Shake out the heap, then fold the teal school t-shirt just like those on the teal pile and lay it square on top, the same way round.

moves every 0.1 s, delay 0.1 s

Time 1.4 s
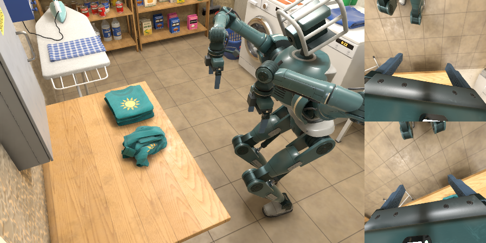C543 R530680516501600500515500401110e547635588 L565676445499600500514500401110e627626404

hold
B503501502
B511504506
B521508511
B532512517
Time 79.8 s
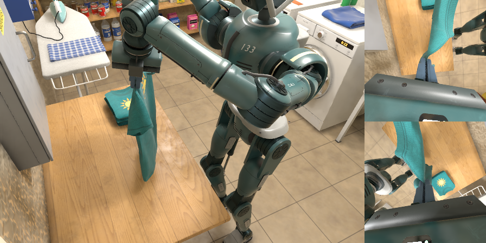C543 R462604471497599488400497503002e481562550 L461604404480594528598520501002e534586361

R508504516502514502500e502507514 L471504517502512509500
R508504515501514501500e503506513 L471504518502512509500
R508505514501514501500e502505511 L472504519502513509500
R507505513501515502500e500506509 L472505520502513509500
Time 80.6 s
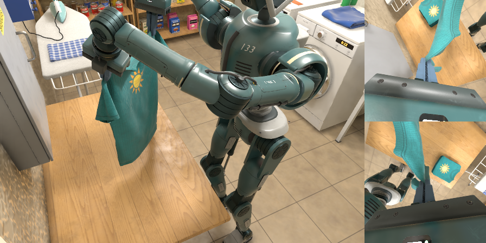C543 R468608481488599496410491542002e483565558 L439607421471586542584544468002e520591374

R504504503500513502500 L477504523500508512500
R504504502500513502500 L476504525500509512500
R505504502500513502500 L476504525500509512500
R504504503500513502500 L477503526500508512500
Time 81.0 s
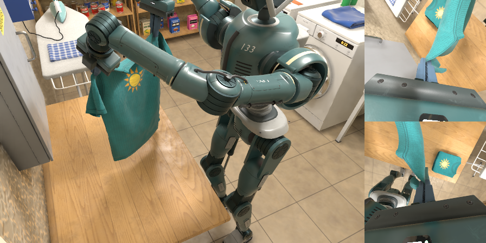C543 R470609483484599498420488559002e483565558 L428609431462580547570558458002e515594381

R503504503500514503500e501499498 L477503527500508512500
R504504502500514503500e497501497 L477504527500508512500
R503504502500513502500 L479504526500509512500
R503505502500513502500 L480504525499509512500
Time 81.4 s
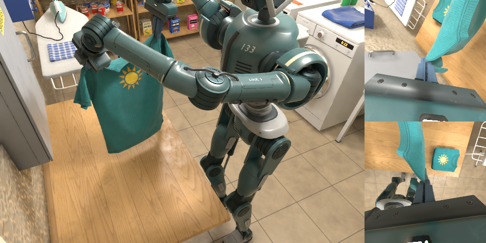C543 R471611483480598502432485572002e483565558 L420611441456574551556567451002e511597387

R503505502501513502500 L483504523499508512500
R502504501501513502500 L485504521500508512500
R501505501500513502500 L488504517500508512500
R501505501500512503500e499499496 L490505515500508511500
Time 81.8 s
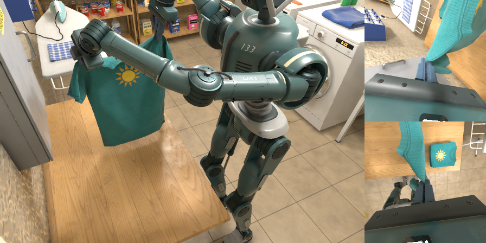C543 R472613484478597507448483583002e484563556 L413613451451566557536575444002e507600394

R501505501501509502500e496501495 L493505513501506508500
R500506500501506502500e494502495 L495506511
R500507499501504501500 L497506507502501502500
R501508499501503501500 L498507505
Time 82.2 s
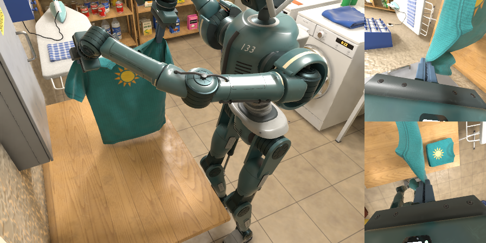C543 R472616484476597511459480589002e482563554 L410615456449560561525579443002e506604397

R501510498501502501500 L500510501
R501511497 L501512498500500499500
R502513495 L502514495499501498500
R503515494 L503515494499501498500
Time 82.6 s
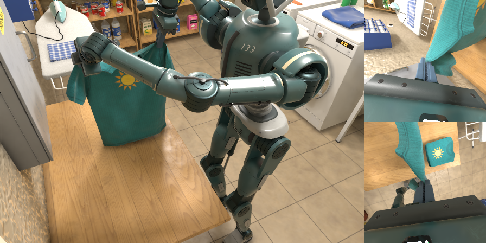C543 R473620483475596512461479590002e481563552 L410619456449560562525579444002e506607397

R503516493 L503516493499500498500
R503516492 L504516492499500498500
R504517492 L504517492499501497500
R504517492 L504518491498500497500
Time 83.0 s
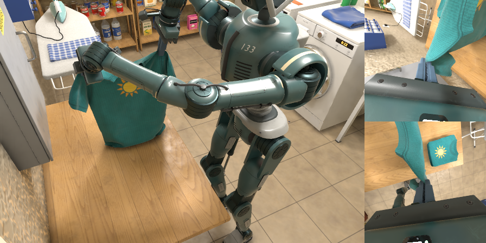C543 R474627480475596512461479590002e479563548 L411626453452563561527577442002e506610394

R504517491 L505518490498500497500
R505518489 L506519490498500496500
R505518488501500500500e496496480 L506519488499500496500
R505519487 L506519487498500496500
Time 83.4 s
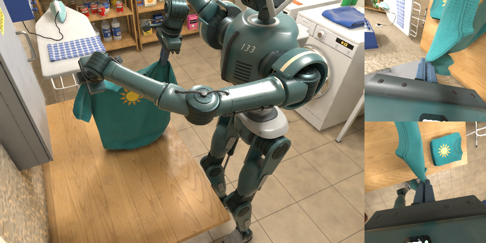C543 R476635476475596512461479589002e476563542 L413634449455567559531574440002e507613391

R506519486 L507520486498500496500
R507519486 L507521486498500496500
R507520485 L507521485498500497500
R507521484500500501500 L508521484498500497500
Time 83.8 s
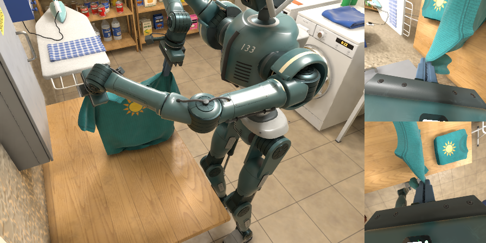C543 R479644470475596513461478589002e474562529 L416644442459571557535570438002e509617386

R508521482 L509522483499500496500
R508521482 L509522482498500496500
R508522481501501500500 L509522482498501496500
R509523480 L509523480498501496500
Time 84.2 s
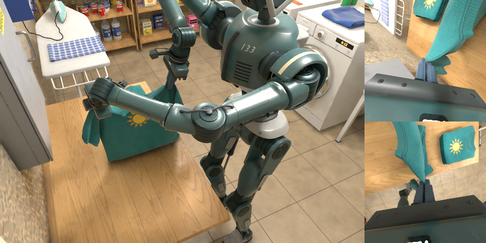C543 R483653462474596514462477589002e472564515 L420653434463575555538566436002e512621381

R509524479 L509524479498500496500
R509524478 L510524478498500497500
R510524478e503510464 L511524478498500497500
R510523479500500500500 L511524479499500496500
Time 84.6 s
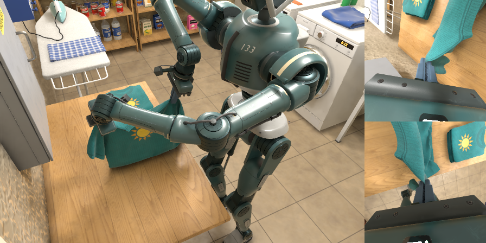C543 R486662454474596515462476589002e471567504 L424662426467577554541563434002e514624378

R507514486 L507515487
L502505495499500499500
L500500500499500500500
R500500501
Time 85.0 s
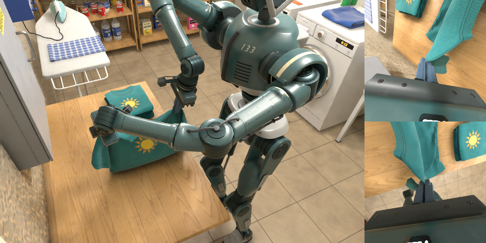C543 R488667450474596515462476589002e472570494 L426667422469579553543561434002e517627375

L500500500
hold
hold
hold
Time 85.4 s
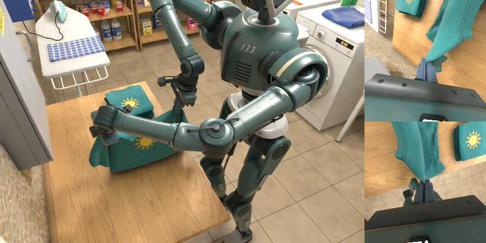C543 R488668449474596515462476589002e472570494 L426667422469579553543561434002e517627375

hold
hold
hold
hold
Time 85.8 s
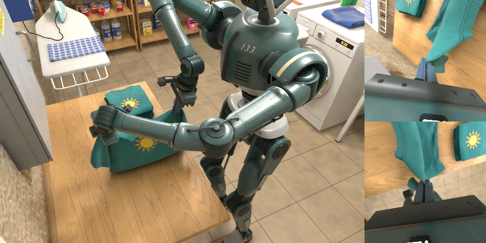C543 R488667449474595515462476589002e472570494 L426667422469579553543561434002e517627375

hold
hold
hold
hold
B500502500
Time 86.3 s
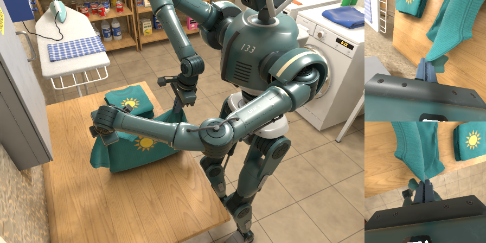C543 R488667449474595515462476589002e472570494 L426667422469579553543561434002e517627375

B500506500
B501513500
B502520500
B503525500
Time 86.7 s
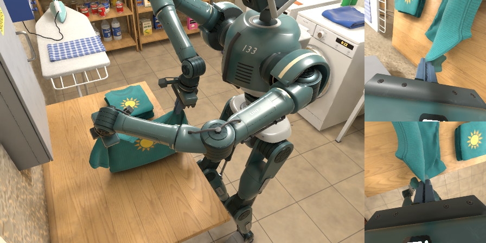C543 R490667445474596515462476589002e474570490 L428667417469579553543561434002e518627370

B504529500
B504533499
B504535499
B504535500
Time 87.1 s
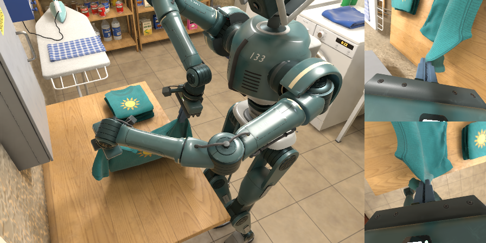C543 R494667432474596515462476589002e479570477 L432667405469579553543561434002e523627358

B504534500
B504533500
B504530500
B503525500
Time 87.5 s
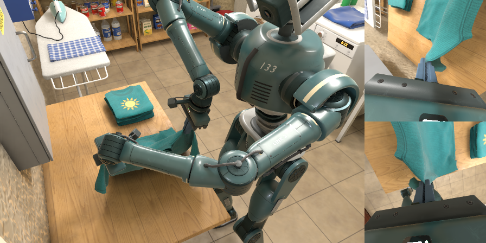C543 R499667419474595515462476589002e483570463 L436667391469579553543561434002e527627344

B502519500
B501513500
B501507500
hold
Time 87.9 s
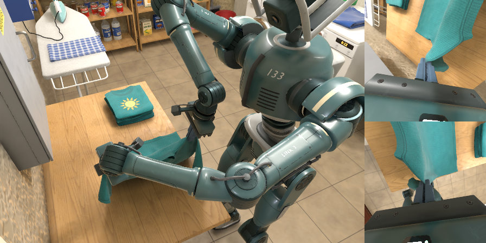C543 R501667413474595515462476589002e485570458 L439667385469579553543561434002e529627339

hold
hold
hold
hold
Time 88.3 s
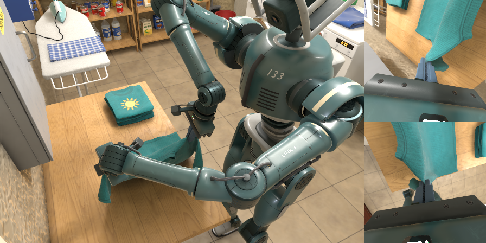C543 R501667413474596515462476589002e485570457 L438667385469579553543561434002e529627338

hold
hold
hold
hold
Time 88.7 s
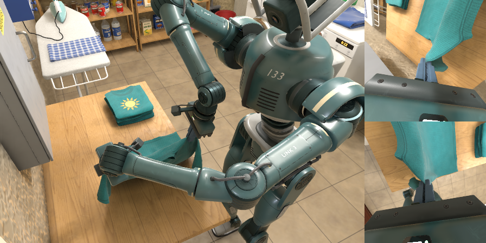C543 R501667413474595515462476589002e485570457 L438667385469579553543561434002e529627338

R500504500e500504500 L500504500e500504500
R500511500e500511500 L500511500e500511500
R500519500e500519499 L500519500e500519500
R500525500e500523498 L500525500e500523500
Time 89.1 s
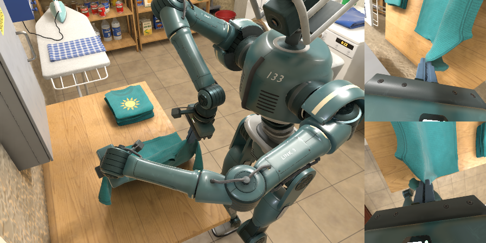C543 R501671413474595515462476589002e485572457 L438670385469579553543561434002e529629338

R500528500e499525497 L500528500e500525501
R500524500e499523499 L500524500e500523500
R500520500e500520501 L500520500e500521500
R500519500e501520501 L500519500e500520500
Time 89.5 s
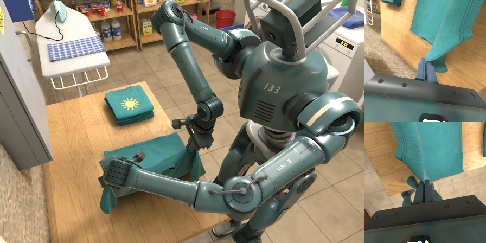C543 R501682413474595515462476589002e485582456 L438681385469579553543561434002e529639338

R500521500e500521500 L500521500e500521500
R500520500e500520500 L500520500e500520500
R500519500e500519500 L500519500e500519500
R500516500e501517502 L500516500e500517500
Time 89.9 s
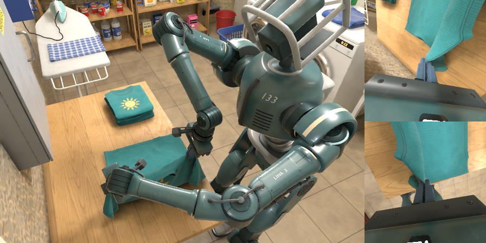C543 R501691413474595515462476589002e485593457 L438691385469579553543561434002e529650338

R500509500e501513503 L500509500e500513499
hold
hold
hold
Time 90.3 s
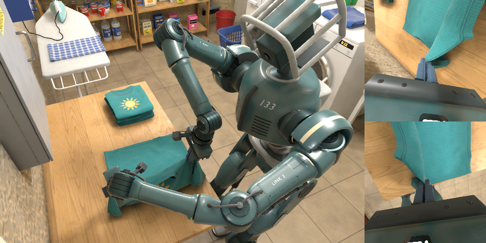C543 R501693413474595515462476589002e485596458 L438693385469579553543561434002e529653338

hold
R500501500
L500501500
hold
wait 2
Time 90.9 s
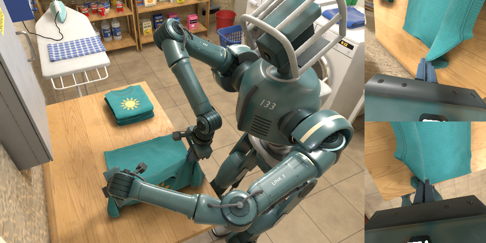C543 R501694413474595515462476589002e485596457 L438693385469579553543561434002e529653338

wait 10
R505504491 L504504492
R509509482500501499500 L508509484499501499500
R511511478 L510511480498501499500
R511510479500501499500 L510511482498501499500
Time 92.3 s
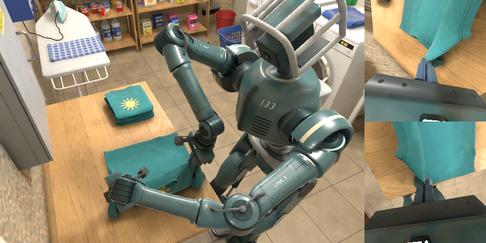C543 R503696408475596515462476589002e486598453 L441696381470580552543560433002e531654336

R510510481 L510511483498501498500
R510511481500501499500 L509512483
R509511481500501499500 L508512483499501499500
R509511482500501499500 L508511484498501499500
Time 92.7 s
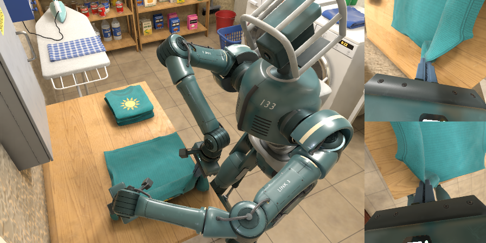C543 R508701399477596516463476590002e489604442 L445701373472581551543558431002e535656332

R509511483 L508511484498501499500
R508512483500501499500 L508512485498501498500
R507512484 L508512485
R507512485499501500500e503516487 L507512486499500498500
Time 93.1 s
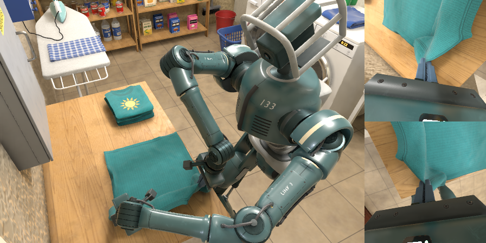C543 R512706392478596517464476590002e492610435 L448706366474583549543555429002e537658329

R507512485e500521489 L507512487499500498500
R507512485e498525490 L506512487498500498500
R506512486500501500500e497528491 L506513487
R506512487e498526492 L506513487499500498500
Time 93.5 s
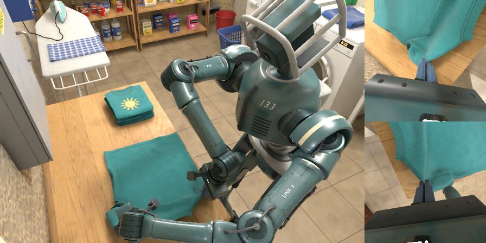C543 R514711386478596516465477591002e491617431 L450710361476585548545553428002e539659328

R506513487e500526492 L506514488499500498500
R505513488e501527492 L506513489498500498500
R505514488e501526494 L506514489498500498500
R505513490499501500500e502524494 L505512490499500498500
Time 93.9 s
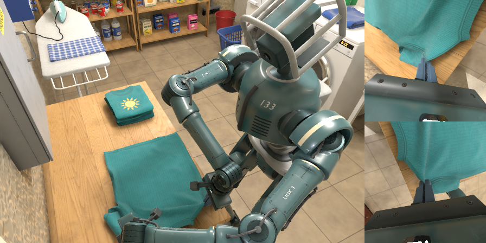C543 R517717380478596516465477591002e491631427 L453717355479586546546550427002e540661327

R503508494e501515497 L503508494
hold
L500500500
R500500500
hold
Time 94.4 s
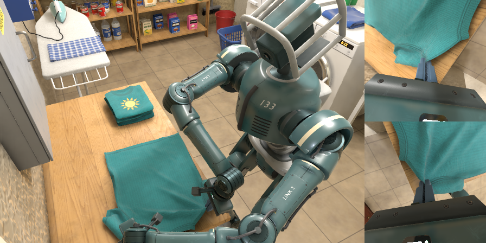C543 R518719378478596516466477591002e491635427 L454719354480587546547550427002e540662328

hold
L500500500
R500502500 L500503500
R500509499501500501500e500515499 L500509499
R500514498502500501500e501523499 L501514499e499502502
R501514498e502521498 L501515499e499506503
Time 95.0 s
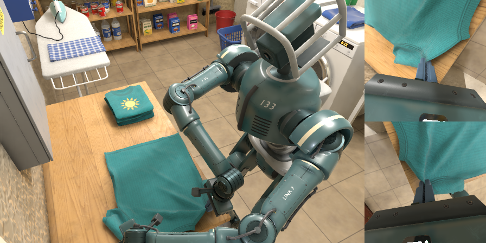C543 R518722378477596517466476591002e492640426 L454721354480587546547550427002e540663328

R501511499501500501500e501516500 L501511499
R500508500501501501500e501513500 L500508499
R500505500e501509500 L500504499
R500502500501500500500
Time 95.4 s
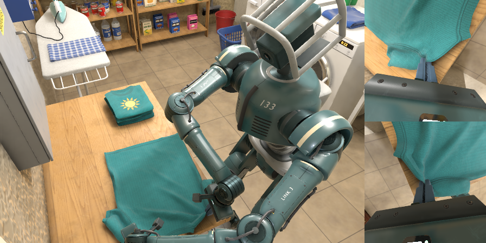C543 R518726378476595519466474591002e492646426 L454726353480587546547550427002e540665329

R500500500501500500520 L500501500499500500519
R500500500
hold
hold
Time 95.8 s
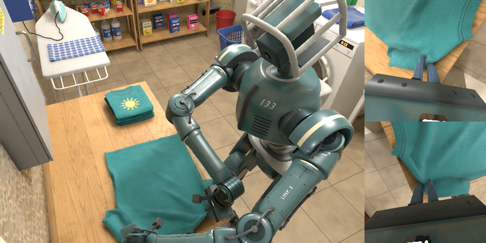C543 R518726378476595519467473590021e493646426 L454725354479586546546550427019e539664330

hold
hold
hold
hold
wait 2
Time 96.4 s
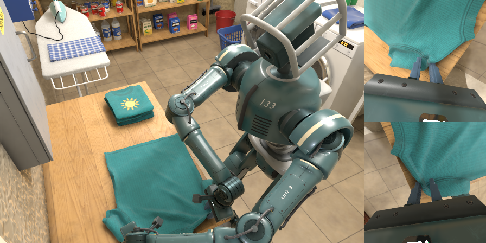C543 R518726378476595519466473590022e493646426 L454725355479586546546551427020e540664330

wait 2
R503495497 L505499490499499499503
R506488494500500500503 L507493486499499499504
R507484493 L506487486
R505483496 L504484491
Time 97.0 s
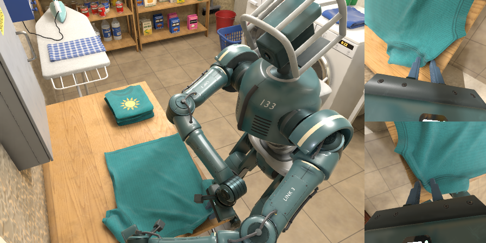C543 R520723376476595519466473590025e493645425 L456723351479587545547550427024e541664328

R502482499 L503484494
R501481500500499500504 L502484495500500499505
R498479504499494499500 L501484497498498499500
R495475508497489497504 L500484499496496500504
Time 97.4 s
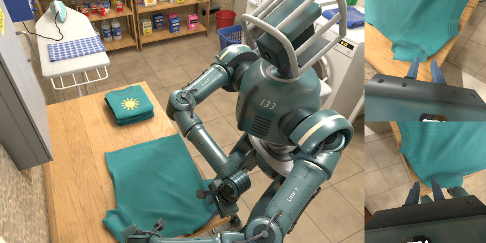C543 R521715376476595519465474590029e493641425 L457716348480587545547549427029e543660325

R491472515497487496500 L500484500496495500500
R488470522497486496503 L500484499496495499503
R485470527497486496500 L501484499495496499500
R482471531497487496504 L501484500495496500503
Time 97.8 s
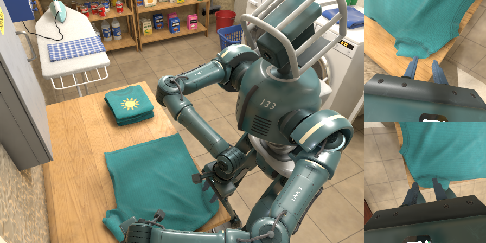C543 R517703383479597509447480582036e485633434 L457709348477590538553544427036e545656322

R481476532498487496500 L502484501495495500500
R482482532498486496500 L501483500495495499504
R482488532499485498500 L501482500496495499500
R481491533501484499500 L502483501496495499503
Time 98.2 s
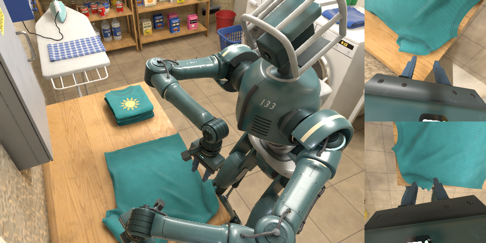C543 R509693397484599502430487570040e474627452 L457702348475593529558538428043e546651320

R480493534502484500500 L502483502495495500500
R480493535502484500503 L502482502495496500504
R479494536502484500500 L502481502495496499500
R478494537503484501500 L502483502496496499500
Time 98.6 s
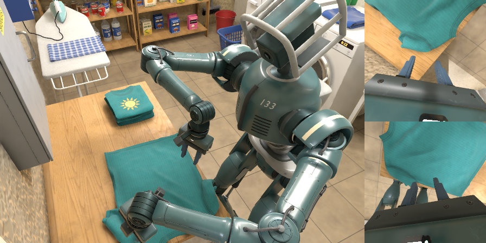C543 R500690411484599499415487551043e468626471 L458694348474594520563533430050e546646319

R477495539503484501500 L501490502498497499500
R477495540502484500500 L500496501499499500500
R476495542502484500500
R475495543502484500500 L500500500500500500500
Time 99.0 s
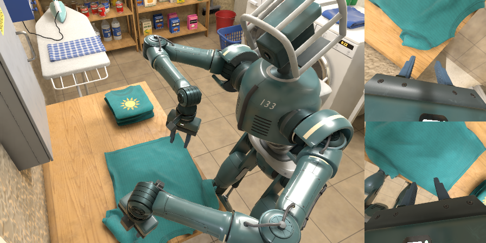C543 R489687430484599498405485527043e469627500 L459691349474595516566530431050e546643319

R474496544502484500503
R473497545502483500500e526506560
R473497547502483501500
R472497549503484501500
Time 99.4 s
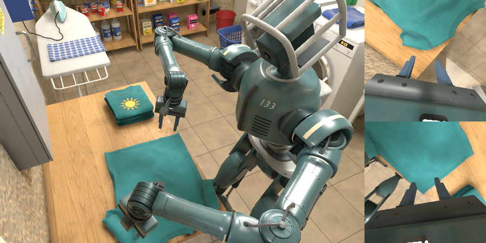C543 R479686447485599496401485506046e476629520 L459691349474595516566530431050e546643319

R471497551503484500500
R470498551502483500500
R470498553502483500503
R469498554503483500500
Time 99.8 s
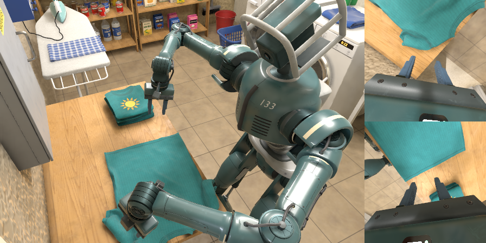C543 R465685471486599494403485479047e496636545 L459691349474595516566530431050e546643319

R468499555503483500500
R470500552502484500500
R481500534501490500500
hold
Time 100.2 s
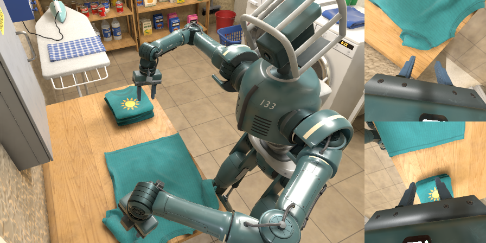C543 R454685491488599494410486459049e507639553 L459691349474595516566530431050e546643319

hold
hold
hold
R500500500
hold
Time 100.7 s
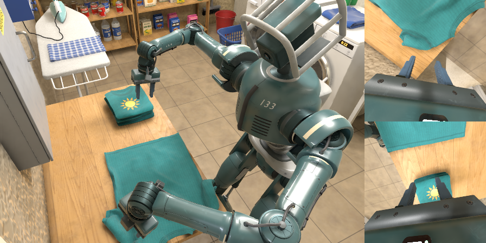C543 R453685491488599494410486459049e507639552 L459691349474595516566530431050e546643319

L500500501
hold
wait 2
R511504494 L510502509500495497497
R521509489501501499500 L521503517501489494500
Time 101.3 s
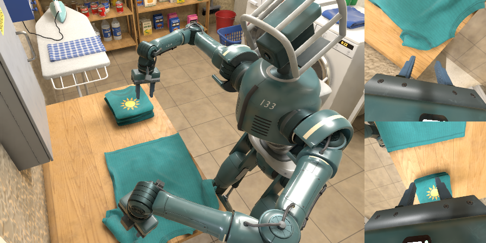C543 R454685491488599494410486459049e508640553 L459691349474595516567530432050e546643319

R526511487501501498500 L526503521501487493500
R525511487501501498497 L526504520501486493500
R523512488501501498500 L525505520500487493500
R522512489500501498500 L525505520500487493496
